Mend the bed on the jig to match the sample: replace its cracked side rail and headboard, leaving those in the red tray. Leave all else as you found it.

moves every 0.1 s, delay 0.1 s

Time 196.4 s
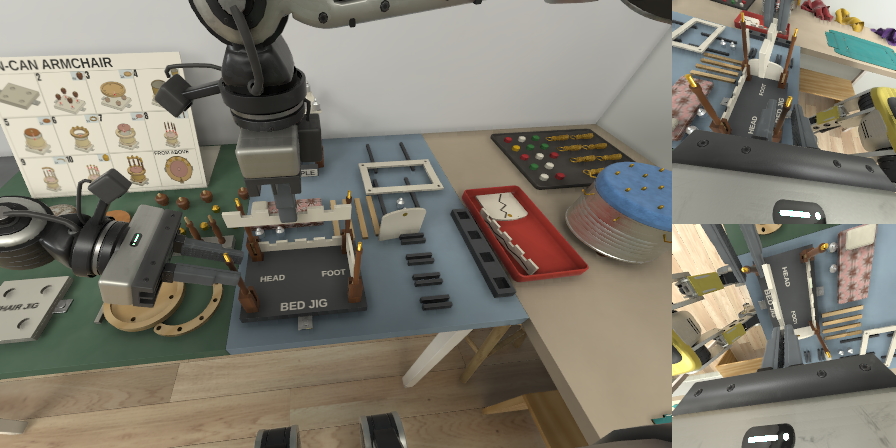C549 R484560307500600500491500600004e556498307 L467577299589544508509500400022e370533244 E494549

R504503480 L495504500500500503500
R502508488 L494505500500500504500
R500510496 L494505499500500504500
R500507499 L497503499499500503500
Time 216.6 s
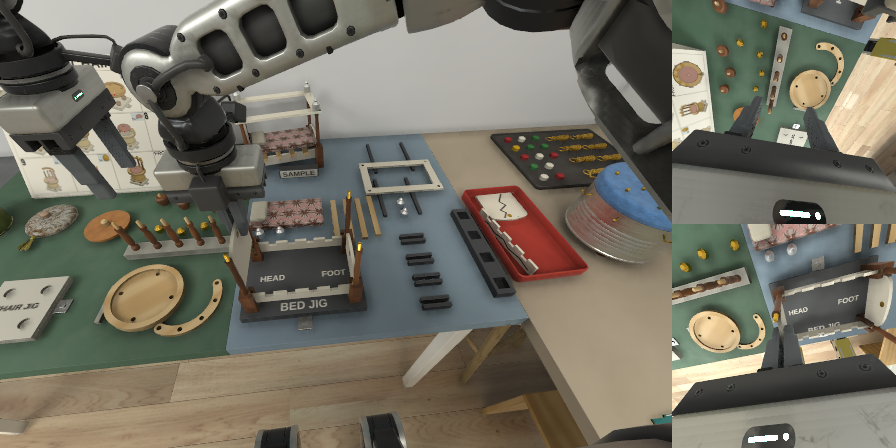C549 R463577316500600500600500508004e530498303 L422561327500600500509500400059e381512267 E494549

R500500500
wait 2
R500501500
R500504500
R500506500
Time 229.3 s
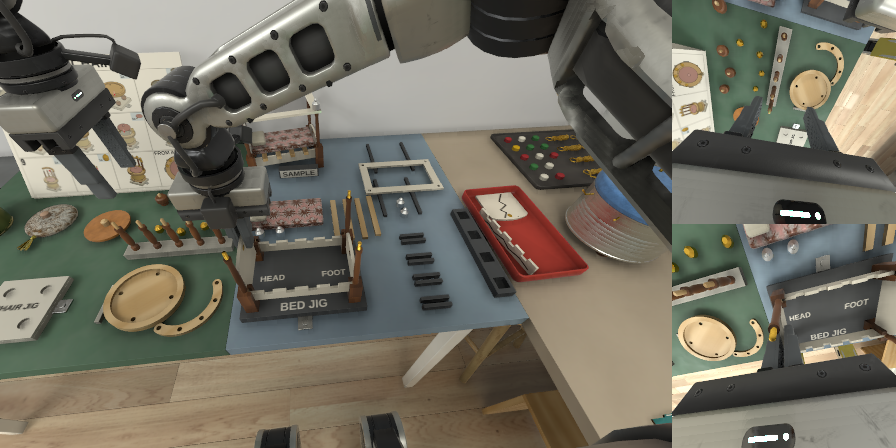C549 R463585316500600500600500508004e528502304 L422561327500600500509500400059e381512267 E494549

hold
hold
R500501500
R500503500
R500504500
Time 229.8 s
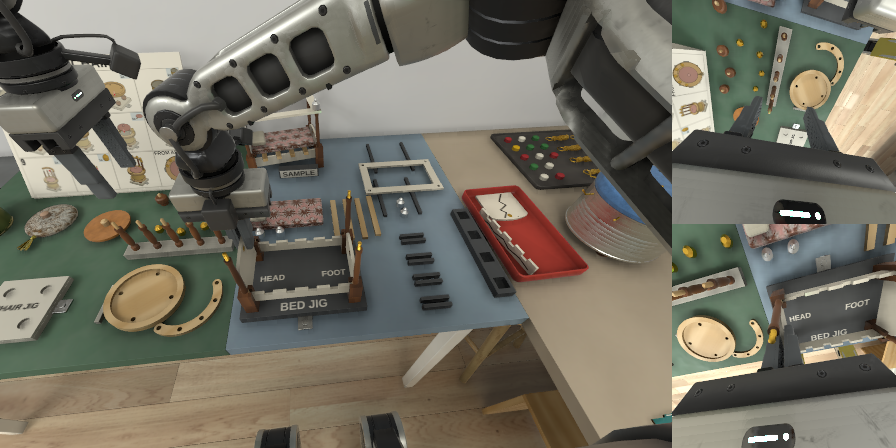C549 R463586316500600500600500508004e528502304 L422561327500600500509500400059e381512267 E494549

R500503500
R500503500
R500503500
R500504500
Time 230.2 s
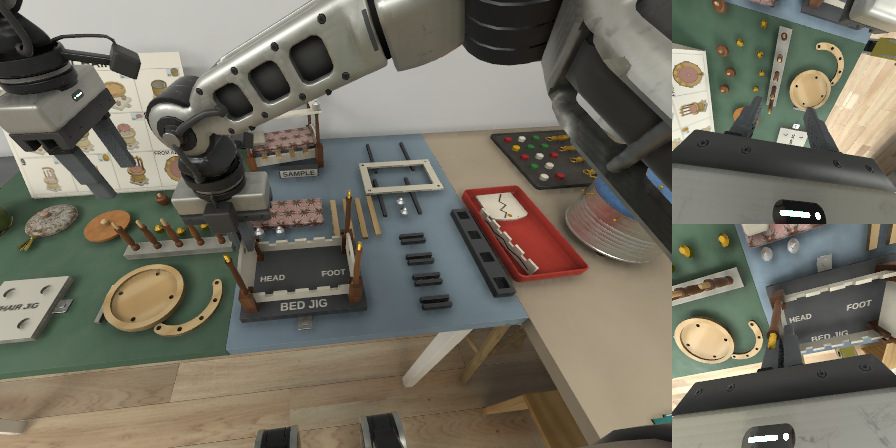C549 R463587316500600500600500508004e528503304 L422561327500600500509500400059e381512267 E494549

R500505499
R500505499500499500500
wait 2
R500503500
R500502500
hold
R500501500500500500518
hold
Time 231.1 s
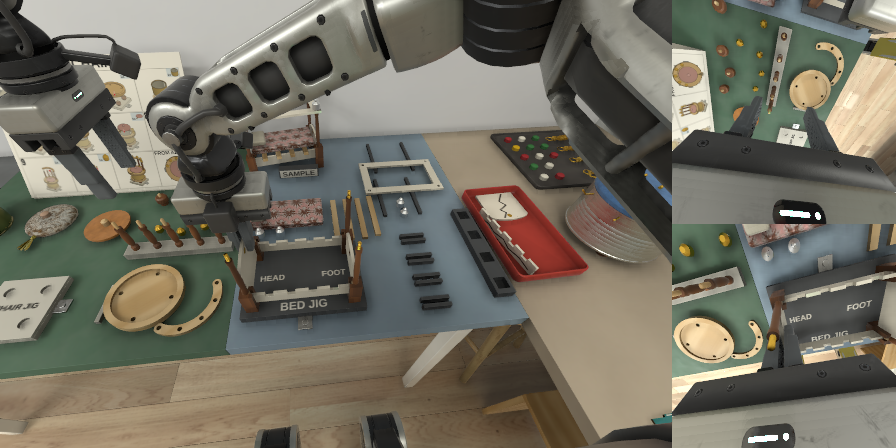C549 R463587316500600500600500509004e528503304 L422561327500600500509500400059e381512267 E494549

hold
hold
R500499500
R500493500e500493497
R501486500
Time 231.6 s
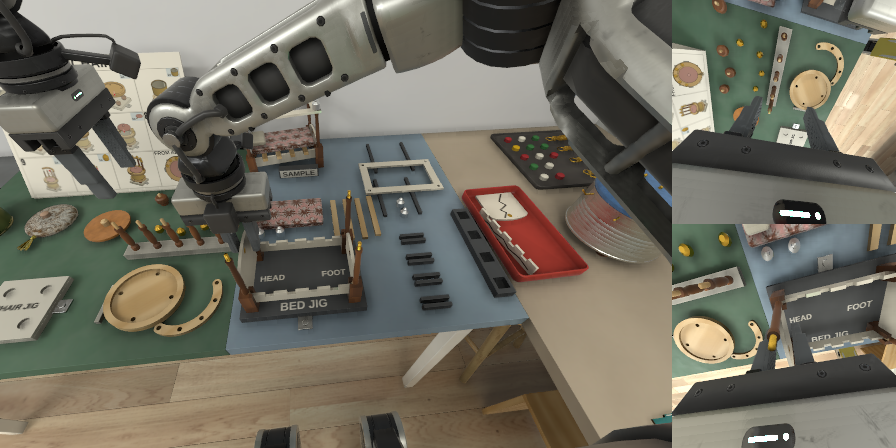C549 R463587316500600500600500509022e528503304 L422561327500600500509500400059e381512267 E494549

R501478500
R503473502
R512480508
R522491515
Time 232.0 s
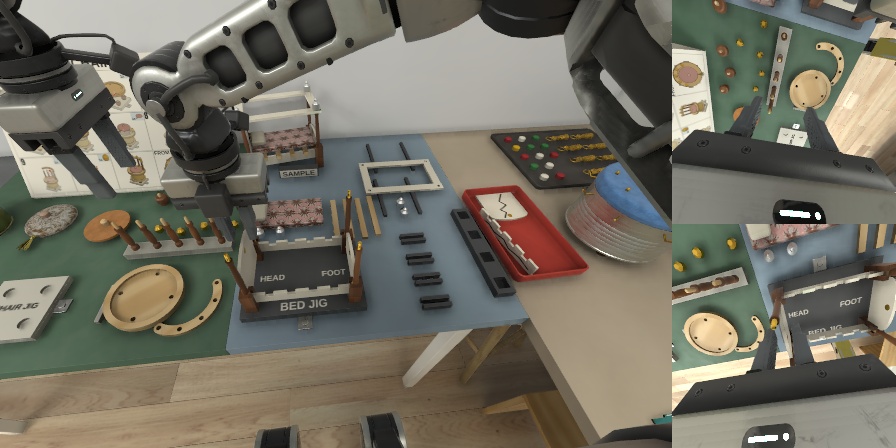C549 R463578316500600500600500509022e530498303 L422561327500600500509500400059e381512267 E494549

R533500523
R540505529
R541510533
R538513535
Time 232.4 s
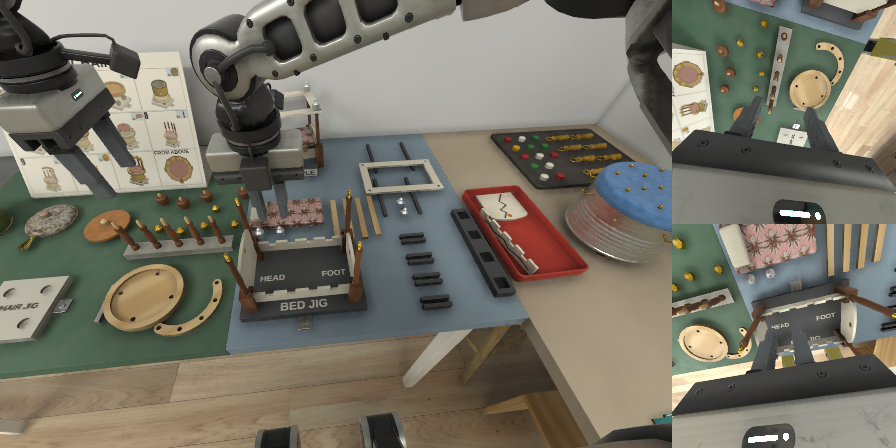C549 R477577325500600500600500509022e542497305 L422561327500600500509500400059e381512267 E494549

R534518538
R531522538
R527525536
R522527531
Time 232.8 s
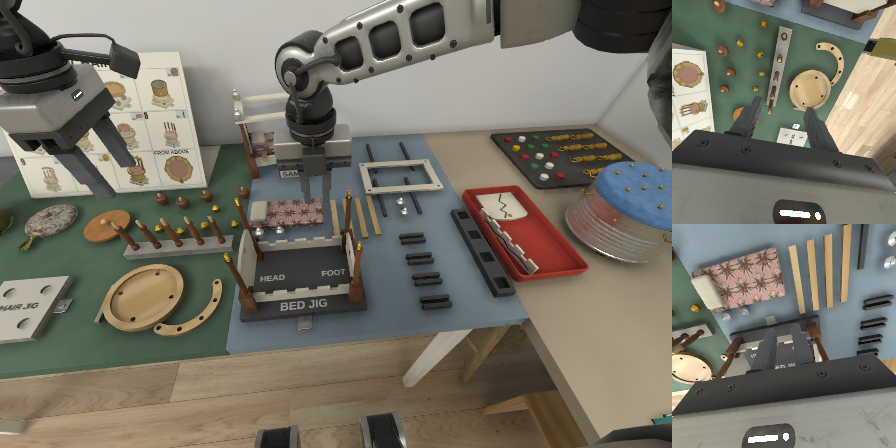C549 R492584341500600500600500509022e552504309 L422561327500600500509500400059e381512267 E494549

R514533519
R506536508
R501529502
R499519501
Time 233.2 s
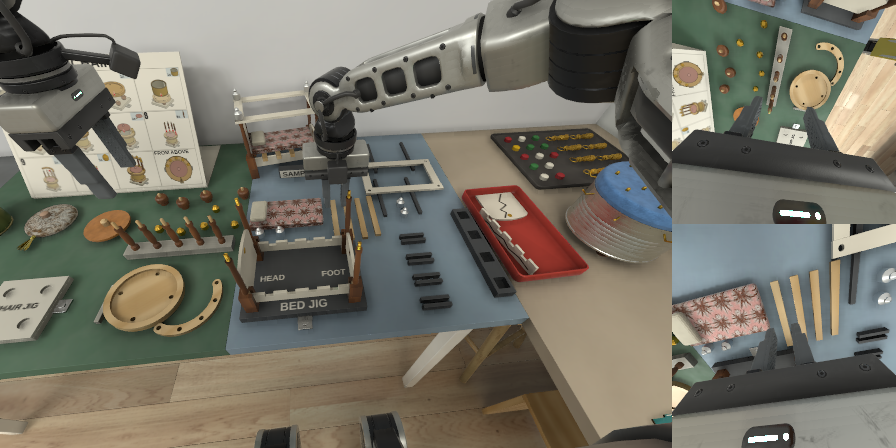C549 R499598350500600499600500509022e553514312 L422561327500600500509500400059e381512267 E494549

R500509500
hold
R500500500
hold
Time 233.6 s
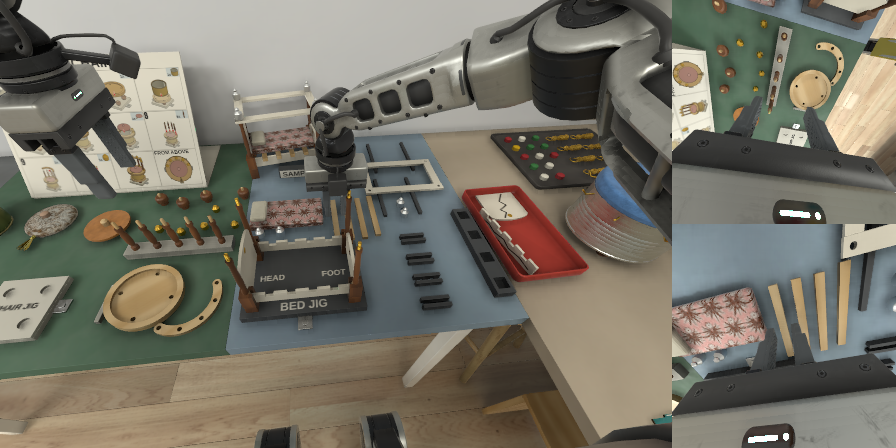C549 R499604350500600500600500509022e552517312 L422561327500600500509500400059e381512267 E494549

hold
R500505499
R500511499
R499513500
R499511500
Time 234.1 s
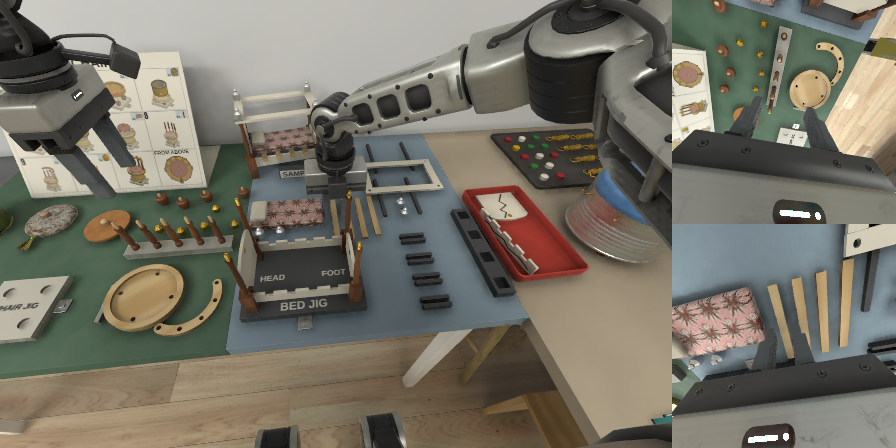C549 R499606350500600500600500509022e552518313 L422561327500600500509500400059e381512267 E494549

R500507499
hold
hold
R500500501500499500478
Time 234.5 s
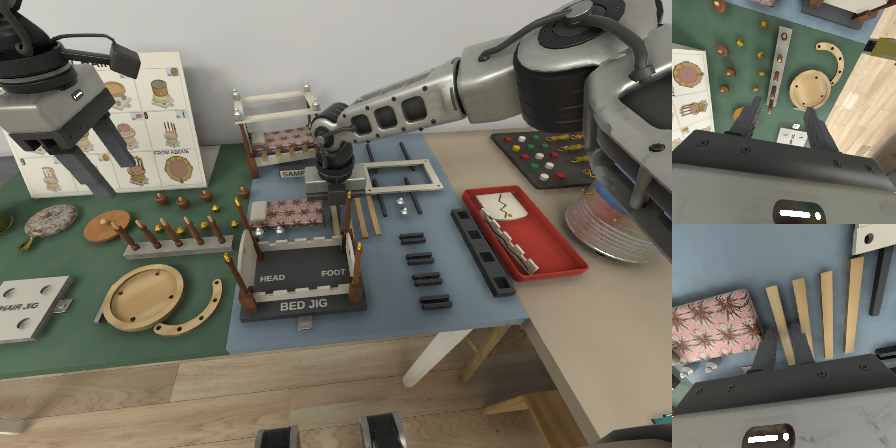C549 R499609350500600500600500509022e551520313 L422561327500600500509500400059e381512267 E494549

hold
R499500500500500500500
hold
hold
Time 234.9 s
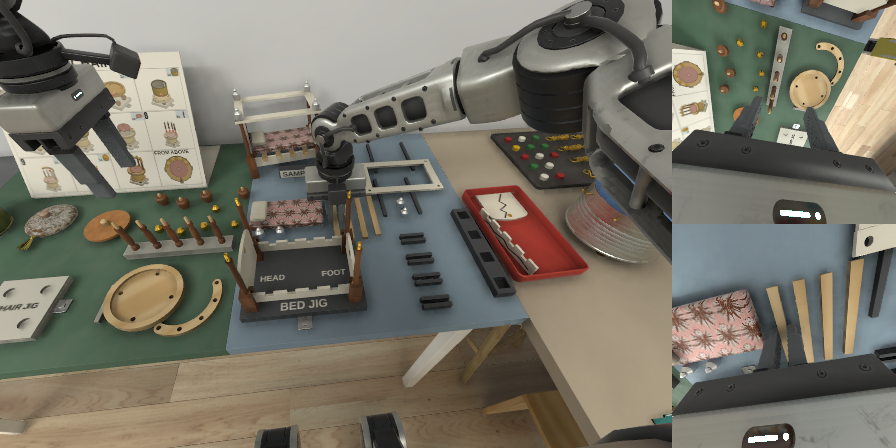C549 R499609350500600500600500509011e551520313 L422561327500600500509500400059e381512267 E494549

hold
R500494500
R500486500
R500474500
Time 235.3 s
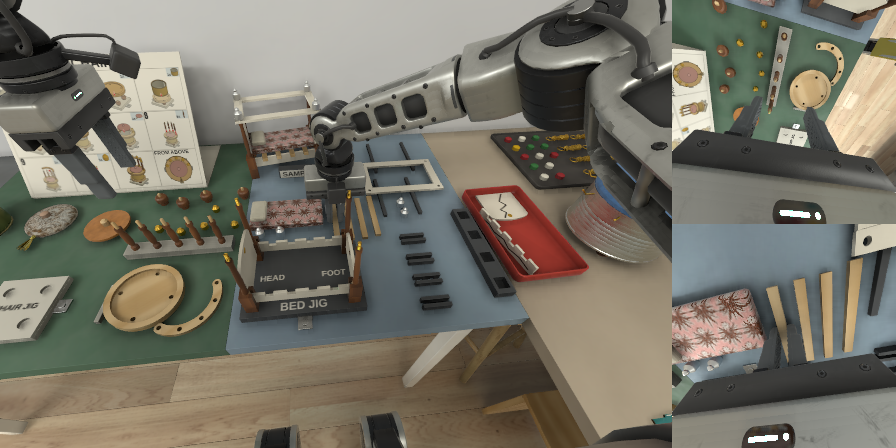C549 R499607350500600500600500509011e551520313 L422561327500600500509500400059e381512267 E494549

R500465499
R496459498
R491460494
R485471486500500501500
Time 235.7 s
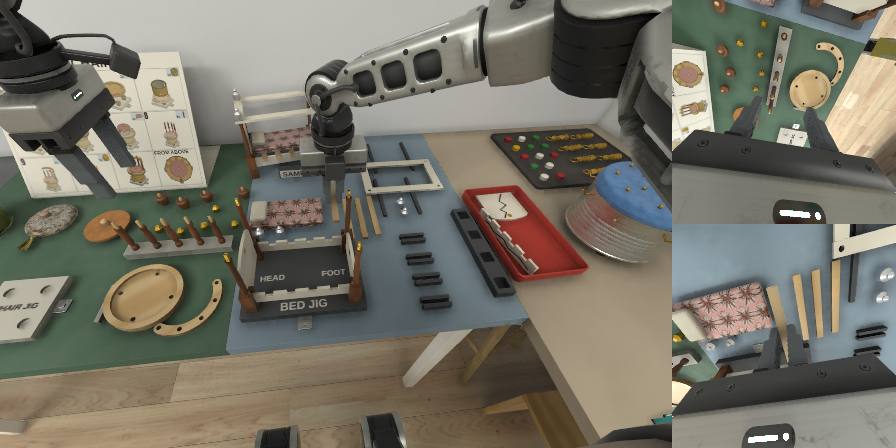C549 R498592349500600500600500509011e553512311 L422561327500600500509500400059e381512267 E494549

R481484477
R477494468499500502500
R473499461499500504500
R472501457499500504500
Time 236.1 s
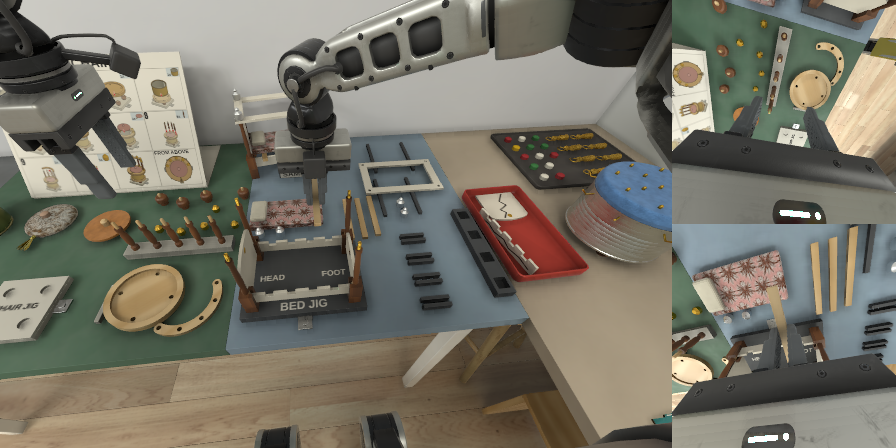C549 R489585338497600500600503509011e551505309 L422561327500600500509500400059e381512267 E494549

R472500457499500503500
R472500459499500503500
R474501461500500504500
R481503470500500504500
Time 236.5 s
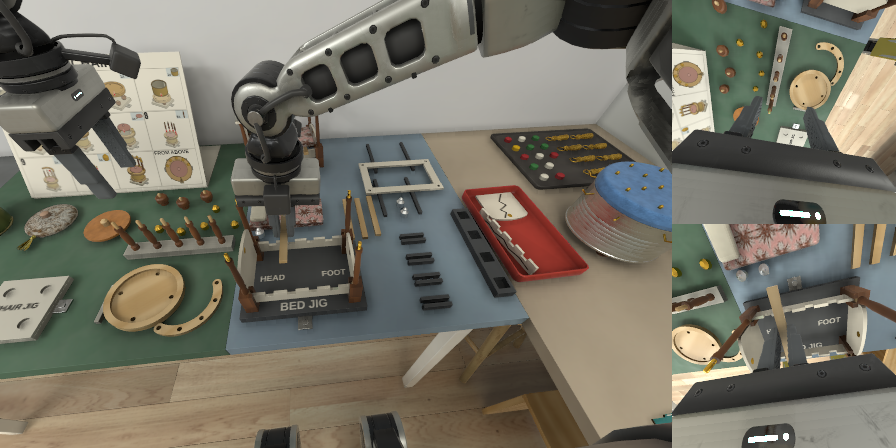C549 R476586320492600499599508509011e546502308 L422561327500600500509500400059e381512267 E494549

R487506480499500505500
R493512490498500508500
R498517496499500509500
R500515499499500508500
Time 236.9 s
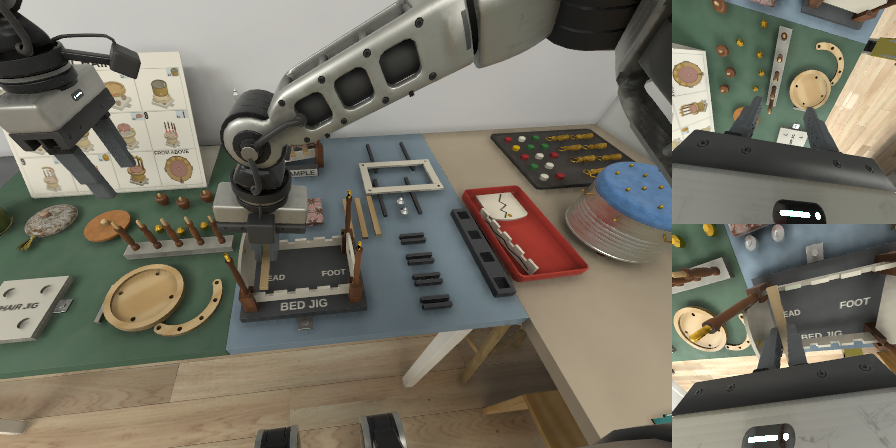C549 R471590312483598498598517509011e544502308 L422561327500600500509500400059e381512267 E494549

R500510500499500506500
R500505501
hold
hold
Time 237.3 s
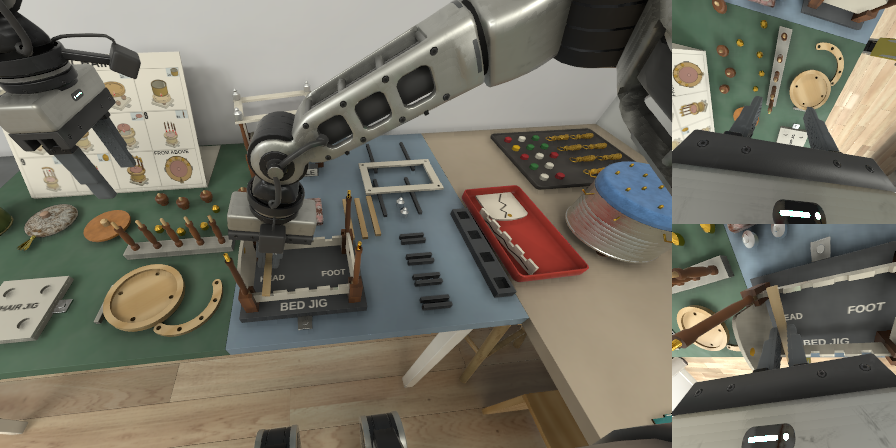C549 R471593312476597497597524509011e547505309 L422561327500600500509500400059e381512267 E494549

hold
R501502500
R502503500e498497499
R502504500e498497499
R502504500501500499500e498500500
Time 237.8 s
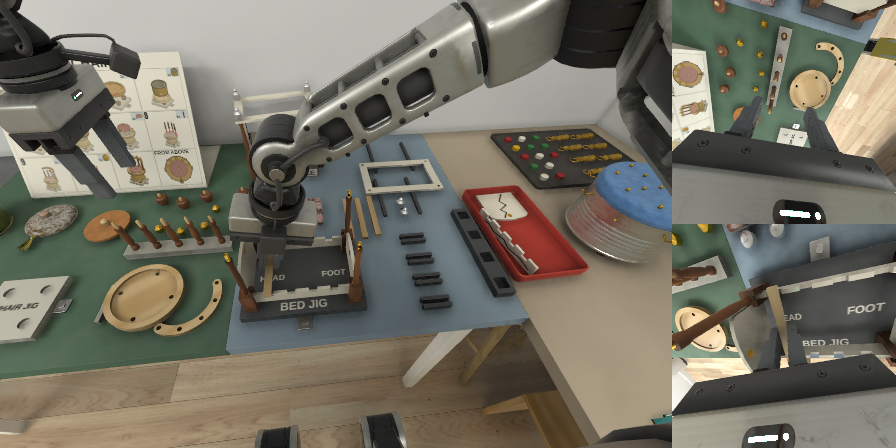C549 R471594312476597497597524509011e547505309 L422561327500600500509500400059e381512267 E494549

R501504500501500493500e488501499
R500504500501500487500e475499496
R500504500502500484500
R500503500502500485500
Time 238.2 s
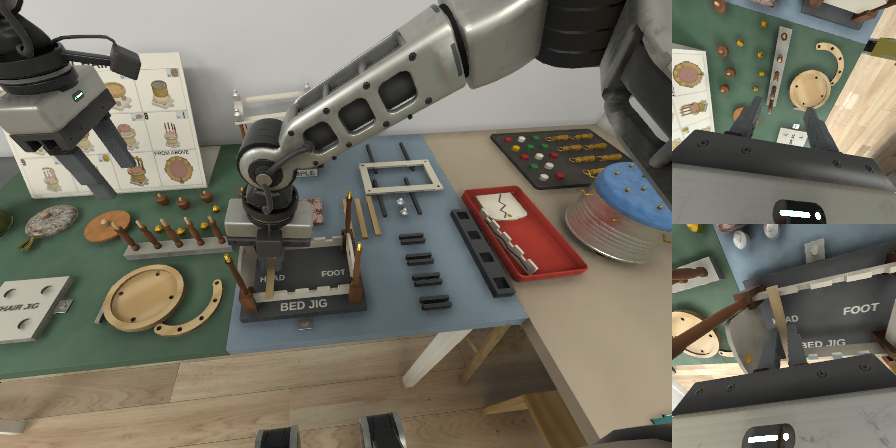C549 R472596312486599498599514509011e541505308 L422561327500600500509500400059e381512267 E494549

R500502500501500491500
hold
hold
R500500500500500500510
